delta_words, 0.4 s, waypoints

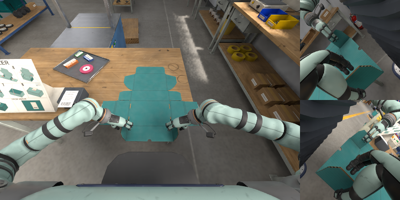R 124 540 183, -6 100 1, -100 -6 1, 44, tips 13 10 105, 18 67 105, 4 67 105. L -132 540 186, 6 100 0, -100 6 1, 44, tips 13 -11 105, 18 -67 105, 3 -68 105. Base. Head 0 52. Camera 1402, 0 84 55, 100 0 0

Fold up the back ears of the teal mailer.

R up 2 away 17 close 1t500500500i501501500m500500500 L up 2 away 16t500499500i500500500m500500500 B500500500 E499499
